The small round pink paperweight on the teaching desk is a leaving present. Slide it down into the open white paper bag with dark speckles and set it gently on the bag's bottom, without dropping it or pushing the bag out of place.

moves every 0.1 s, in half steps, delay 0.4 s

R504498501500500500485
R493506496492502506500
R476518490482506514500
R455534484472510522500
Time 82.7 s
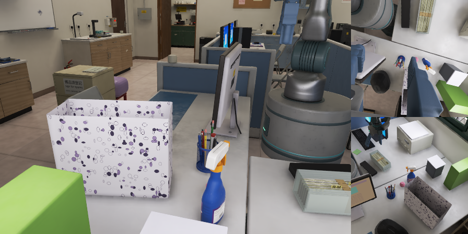C522 R580518440500600501472501404090e637436514

R436550475464514528500
R425564472464518528500
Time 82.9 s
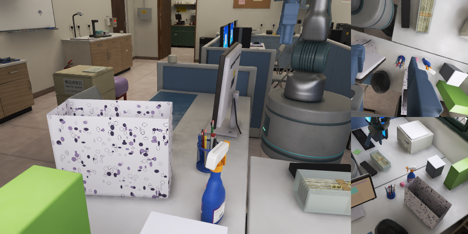C522 R579518440500600500472500404087e636436514

R422572474469518523500
R424580476475518518500
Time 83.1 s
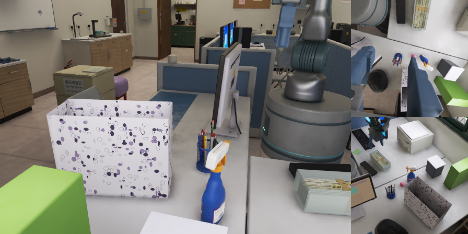C522 R576521438494600492470491405075e638436515

R426584481480518513500
R432588484485520509500
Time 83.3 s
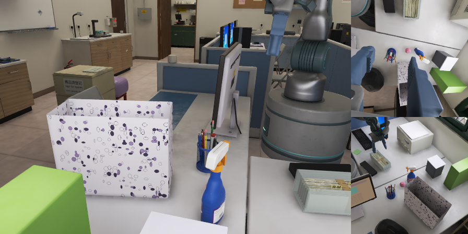C522 R568527436483597480466475409075e639436517

R437592488489520503500
R443596489494518500500
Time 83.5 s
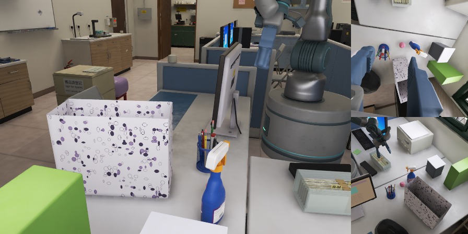C522 R560536433475593472463464415075e637436515

R446598492496516499500
R452602494497516495500
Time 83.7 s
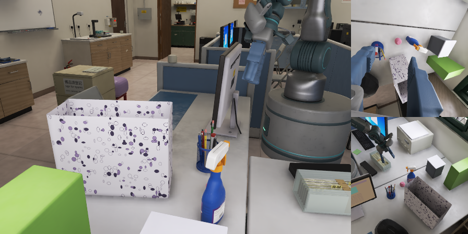C522 R552545431469590468459457420075e631437510

R458604493498518491500
R465606491501518490500
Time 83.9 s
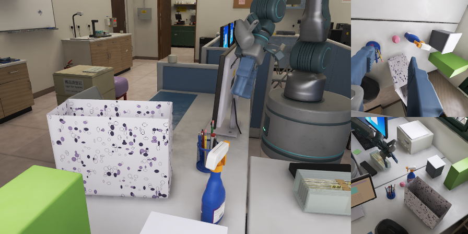C522 R545555429467588467453454424075e624439503

R470608488503516486500
R477608486507514481500
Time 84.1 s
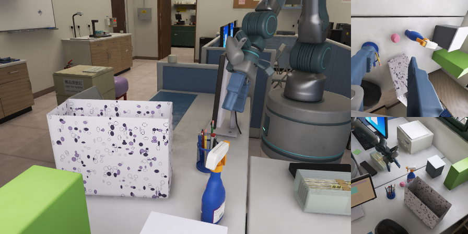C522 R539566428466588468449454428075e615442496

R484606481510512478500
R491592477509508480500
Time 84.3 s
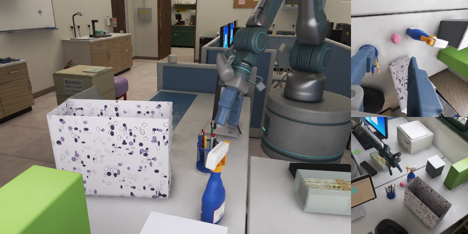C522 R535578427468590470442456431075e606447489

R498574477509504482500
R502544484505502487500
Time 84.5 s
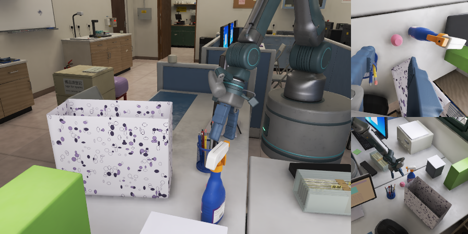C522 R532589425471592473436461434075e598453482

R503516495
hold
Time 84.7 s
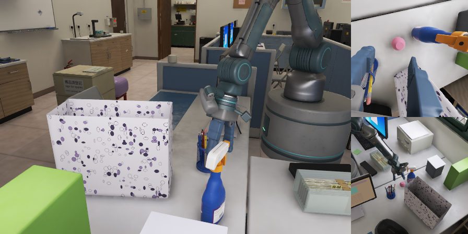C522 R530601423478595478430469435075e590461476

R503494503500500500500
hold
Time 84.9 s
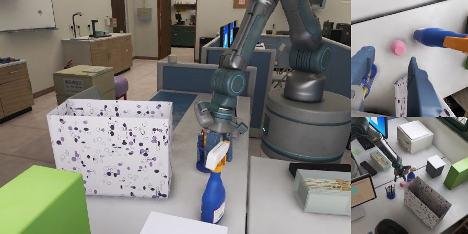C522 R530608421485597481427476436075e585468471

hold
R500508498
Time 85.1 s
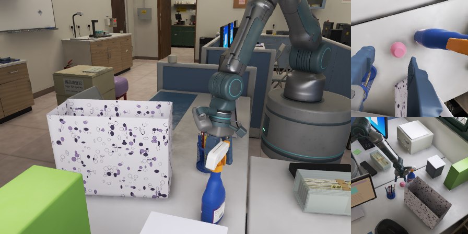C522 R530609420486597482427477436075e583470469

R501526496
R501540494
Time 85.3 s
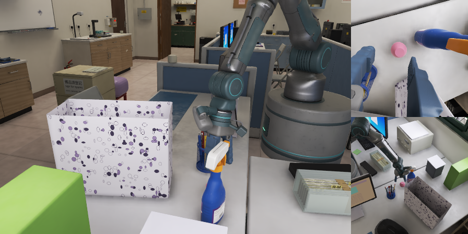C522 R530609420486597482427477436075e583470470

R500548494
R498548493
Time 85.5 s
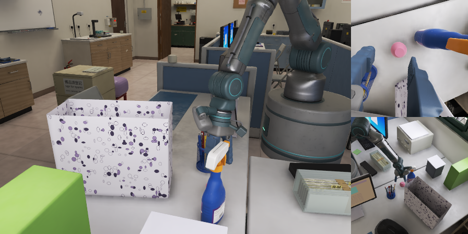C522 R530609420486597482427477436075e583470470

R498546493
R497538495
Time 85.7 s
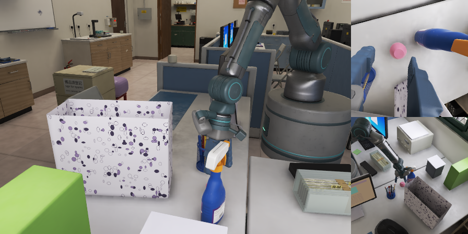C522 R530613420486597482427478435075e582472468

R499528496500500502460
R502514500500500502460
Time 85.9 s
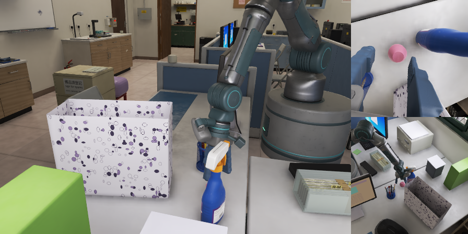C522 R529619419486597482427478435075e580476466

R507506504500500500460
R507500506500500500460
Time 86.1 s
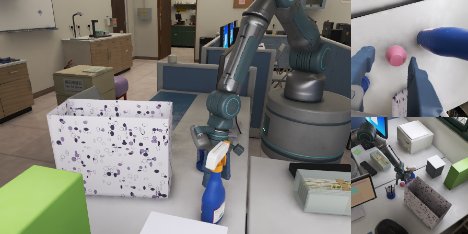C522 R529624418486597482427478435075e578480464

R505498503500500500460
R503498503500500500490
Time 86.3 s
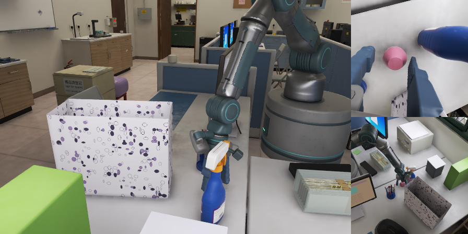C522 R528627417486597482427477436075e577483463

R502498500500500500490
R502498500500500500490
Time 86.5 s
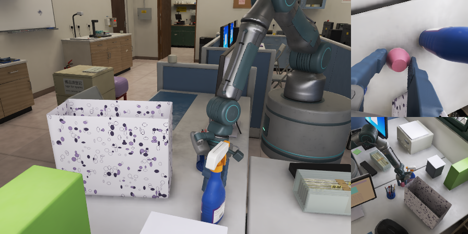C522 R529627418486597482427477436052e576483462

hold
hold
R498476508497502505500
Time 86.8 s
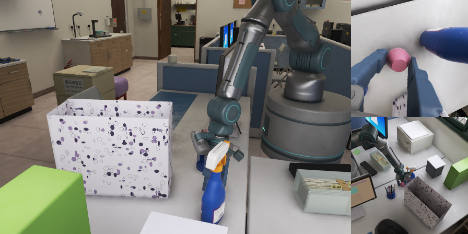C522 R529627418486597482427478435052e577483463

R492452514494504509500
R489428520491504512500
R485414519491506512500
R483400518490506514500
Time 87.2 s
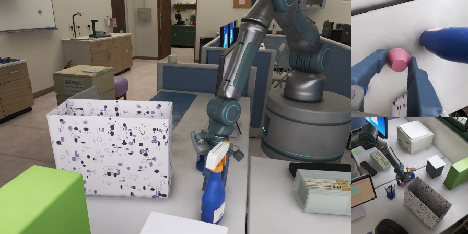C522 R529627418486597482427478435052e577483462

R481392516490504514500
R480390513491504512500
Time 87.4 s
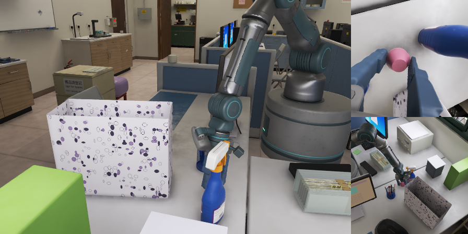C522 R528623419482596480427474437052e578479465

R478392513493504511500
R476392512493504511500
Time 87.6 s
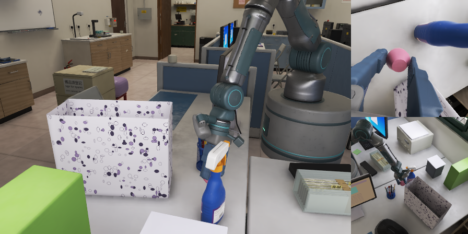C522 R526614421477595477427468440052e581473469

R473392509494504509500
R469394508494504509500
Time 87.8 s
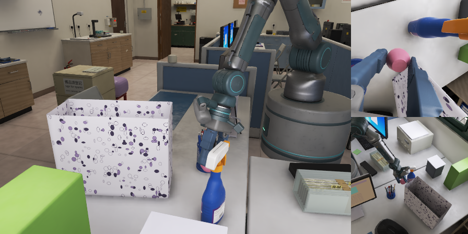C522 R524603423472592474428462442052e586465474

R461396508496504509500
R454400509496506507500
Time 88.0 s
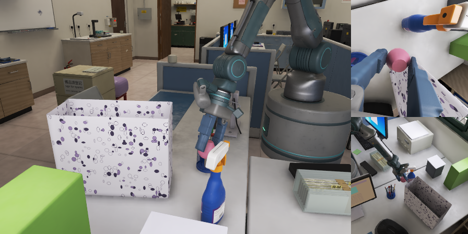C522 R522592424468590472429457444052e590459479

R446404509497506505500
R433414512499506506500
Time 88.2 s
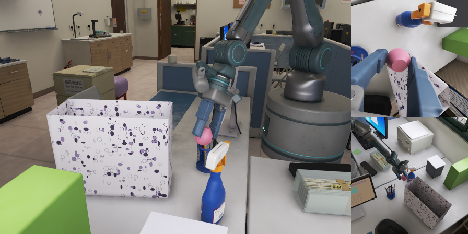C522 R519580425465589470429454446052e595454484

R424424513500506506500
R416436513500508506500
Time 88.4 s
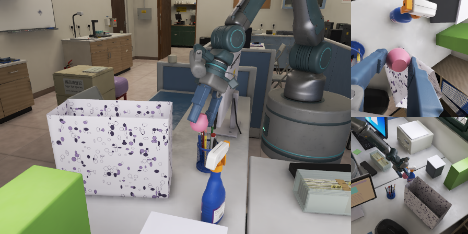C522 R514569426461587469430450448052e598451488

R408448513503510505500
R401466516503510505500
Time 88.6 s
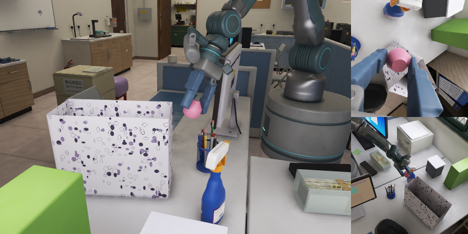C522 R509559427459586469430449451052e600449491

R398482517503508503500
R404500521504508501500
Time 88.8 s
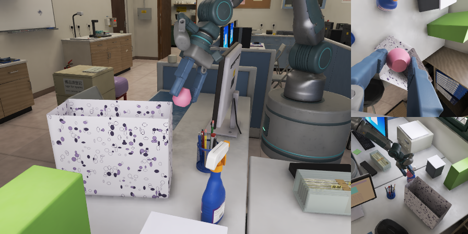C522 R500551428457585470430448452052e598449492

R413514519507510498500
R434526516507510496500
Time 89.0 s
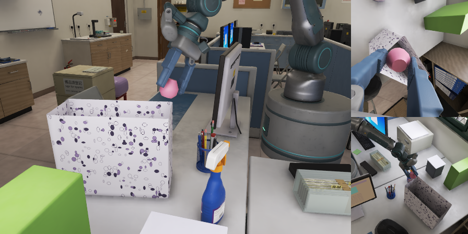C522 R490546429455585472429447454052e594452491

R456528511507506498500
R480516507502502499500
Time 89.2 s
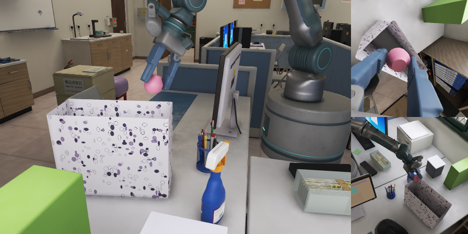C522 R479544431454585475428447455052e588456490

hold
R503496503
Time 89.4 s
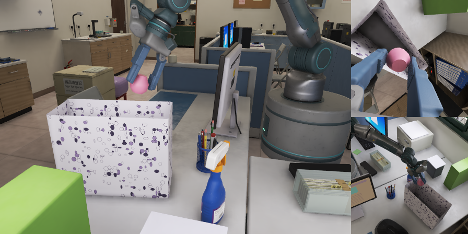C522 R469546433454586478425450457052e580462488

hold
hold
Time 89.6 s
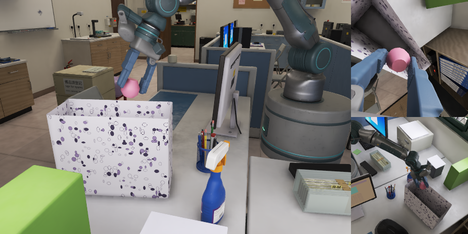C522 R463549434456588482423452457052e575467487

hold
R504494501
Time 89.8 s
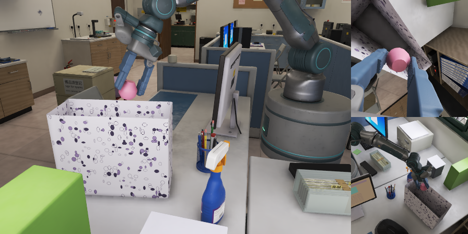C522 R462550434456588482423453457052e574468486

R506492501
hold
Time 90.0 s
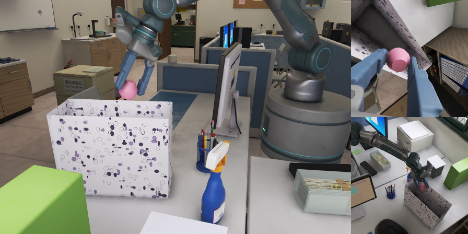C522 R463550435456588482423452457052e574468486

hold
hold
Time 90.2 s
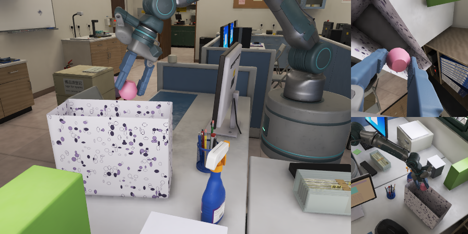C522 R462550434456588482423452457052e574468486

R501524502502502499500
R501554504503502495500
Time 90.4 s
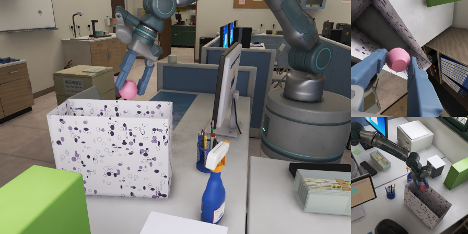C522 R463550434456588482423452457052e575468486

R501576504504500491500
R503582505506500491500
R507584506506502491500
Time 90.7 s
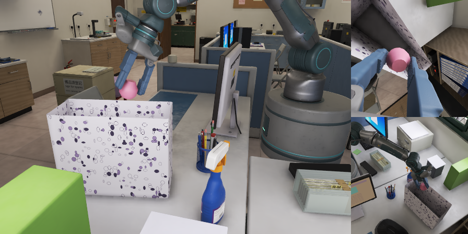C522 R463550434456588482423452457052e575468486

R507584504507502489500
R505584503507500489500
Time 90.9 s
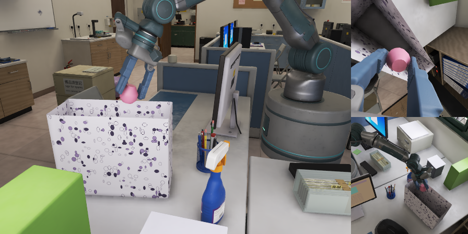C522 R463556435457589483422454457052e573470485

R503584505506500491500
R504584507506500493500
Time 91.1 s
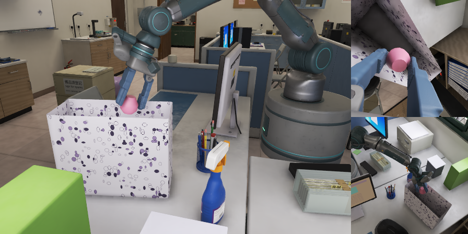C522 R462565435461591485420458456052e569475484

R504582507506500493500
R502582507506498493500
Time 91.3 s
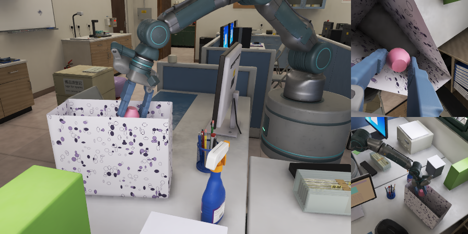C522 R463574435464593488418463456052e566479482

R500582506505498495500
R499580506505498495500
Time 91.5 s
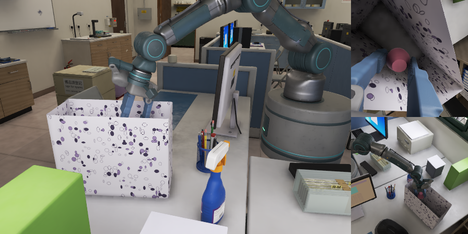C522 R463584436468594490417467455052e563485480

R497574503503498497500
R497564503502498499500
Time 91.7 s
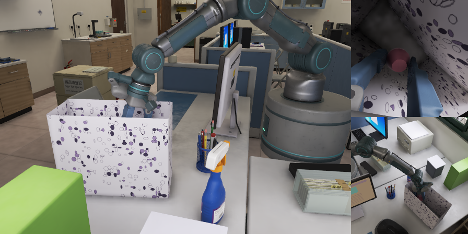C522 R463593436470595493416470454052e560490479

R497556503502498500500
R496546501
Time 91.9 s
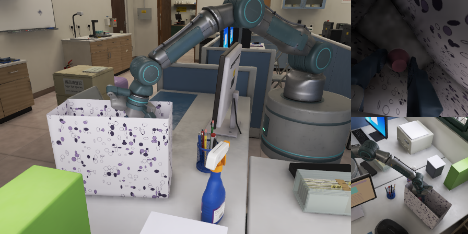C522 R463602437473596494416473453052e558497478

R496538501500498500500
R496528501
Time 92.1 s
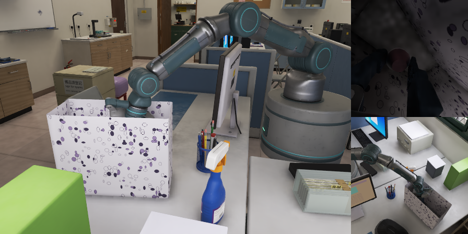C522 R462611437474597496416476452052e555504477

R498522501
R500516500
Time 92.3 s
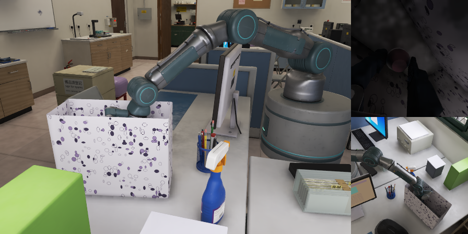C522 R462617437475597496416476451052e554508476

R500510500
R500502500
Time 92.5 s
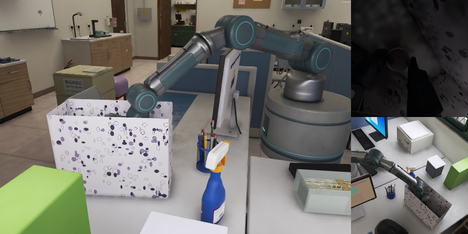C522 R461622437475597496417476450052e553513476

hold
hold
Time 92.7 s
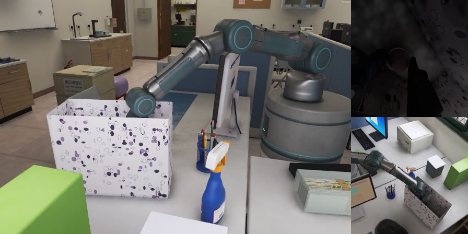C522 R460625437475597496417477450052e552515476

R501502502
R501506502
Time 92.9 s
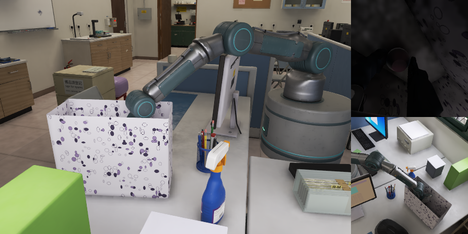C522 R460627437475597496417476450052e552517475

R504506501500500500500
hold
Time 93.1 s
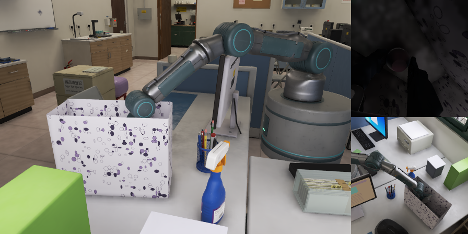C522 R460627437475597496417476450052e551517475

hold
hold
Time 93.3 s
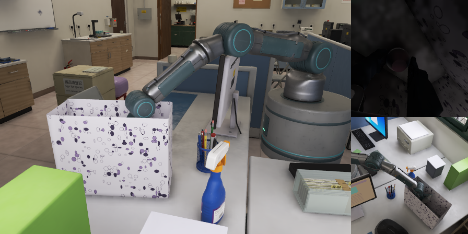C522 R460627437475597496417477450052e551518475

hold
hold
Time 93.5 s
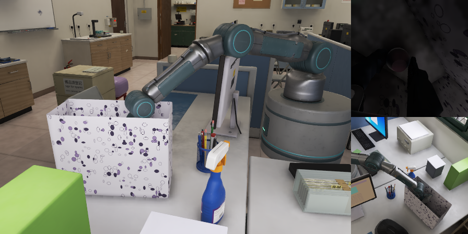C522 R460627437475597496417477450052e551518475

hold
hold
hold
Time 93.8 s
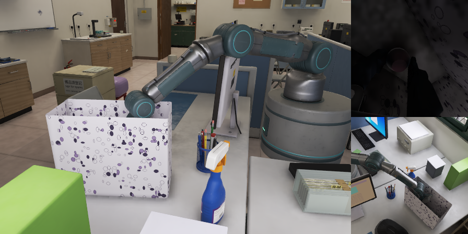C522 R460627437475597496417477450052e551518475

R503506503500500500514
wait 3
R502492500
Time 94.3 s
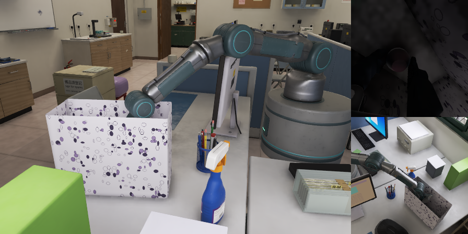C522 R460627437476597496417477450052e551518475

R500488500
R497482497
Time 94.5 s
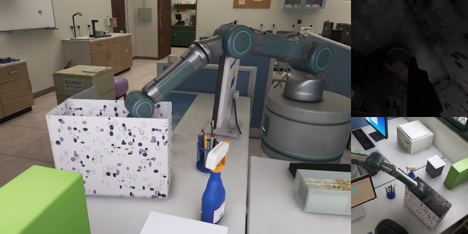C522 R460628437476597496416478450062e551519475

R502470500
R510456502500500502500
